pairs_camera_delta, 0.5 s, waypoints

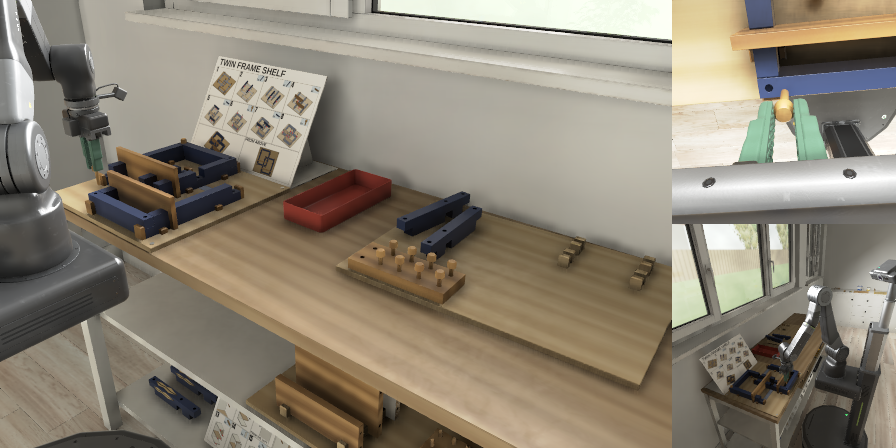R -541 -134 1347, 1 90 44, 77 28 -58, 15. Base. Camera 609, 0 -90 -44

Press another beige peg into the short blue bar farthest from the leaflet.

position x=-18 y=+13 z=+16 rotation rx=+0.2 ry=-0.2 rz=+0.3 grip=-15 | base forward=+0 left=+0 turn_left=+0.0
